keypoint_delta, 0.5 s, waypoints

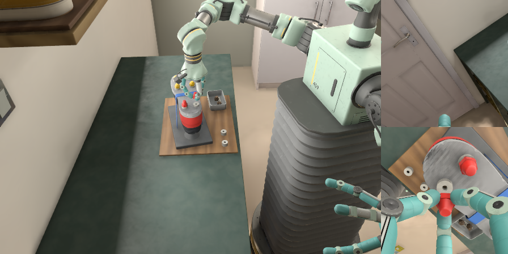R -22 685 977, 0 100 0, -35 0 94, 14, tips 0 -14 146, 13 8 146, -14 8 146. L 254 557 358, -96 7 27, 27 2 96, 142, tips 0 82 147, 71 -41 147, -71 -41 147. Base. Camera 927, -4 65 76, 100 6 0

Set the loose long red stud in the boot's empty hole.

R501527499494499513504499486t500510495i487493493m513492493 L500500500 B500500500
